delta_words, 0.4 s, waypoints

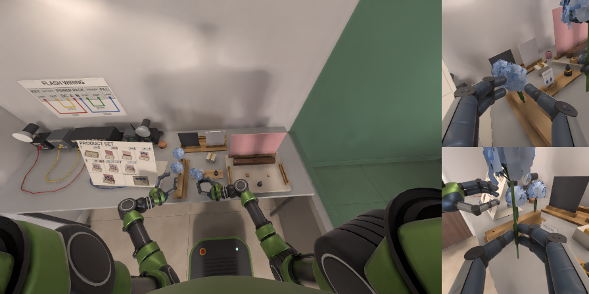R -117 770 328, -83 25 50, 52 -2 86, 2, tips 0 -9 144, 12 11 145, -12 11 146. L -269 742 350, 37 11 92, 82 43 -38, 29, tips 0 24 146, 12 -22 146, -12 -22 146. Base. Camera 1669, 0 80 60, 100 0 0

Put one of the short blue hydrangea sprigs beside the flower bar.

R right 0 close 2t500510496i500492497m500492497 L right 8 down 62 away 17 tipnear 13 ccw 14 tipright 23 open 1i500500500m500500500 B500500500
